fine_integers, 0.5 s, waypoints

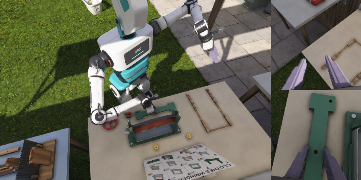R 372 -56 18, 18 32 -93, 88 -48 0, 40. L 482 401 347, 54 30 -79, 50 -87 0, 49. Base. Camera 656 -399 1017, -46 30 -84, 66 75 -9
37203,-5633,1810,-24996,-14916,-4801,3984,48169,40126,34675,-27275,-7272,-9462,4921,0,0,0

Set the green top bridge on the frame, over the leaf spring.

37467,-5772,13086,-24975,-14920,-4840,49,48168,40122,34668,-27275,-7274,-9465,4921,-3,-1,-2
